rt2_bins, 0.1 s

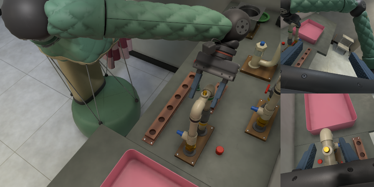R 831 -300 271, 1 -70 -72, -100 -1 0, 55. L 561 39 454, 12 -96 -26, -97 -17 18, 110. Base. Camera 954 -723 817, -40 49 -77, 83 56 -8

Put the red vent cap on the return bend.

0 128 130 138 128 127 136 128 128 128 128 128 128 128 0 128 128 128
